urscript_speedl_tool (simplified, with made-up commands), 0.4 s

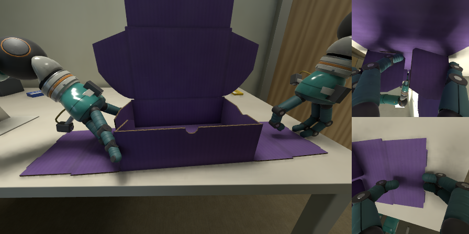R 280 185 325, -25 97 8, 97 24 11, 44, tips 0 -30 129, 12 30 131, -12 33 133. L -99 173 290, 73 68 5, -10 4 99, 126, tips 0 88 139, 12 -22 145, -12 -108 124. Base. Head 0 24. Camera 197, 0 41 91, 100 0 0

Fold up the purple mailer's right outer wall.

right: speedl(in_tool([0.008, -0.038, -0.070, 0.61, 0.00, 0.07]), a=5)
right: rq_move(193)
right: set_thumb([0.000, 0.000, 0.000])
right: set_index([0.000, 0.000, 0.000])
right: set_middle([0.000, -0.007, -0.006])
left: speedl(in_tool([0.000, 0.000, 0.000, 0.00, 0.00, 0.00]), a=5)
left: rq_move(9)
left: set_thumb([0.000, 0.000, 0.000])
left: set_index([0.000, 0.000, 0.000])
left: set_middle([0.000, 0.000, 0.000])
set_base([0.000, 0.000, 0.000])
set_head([0.00, 0.00])
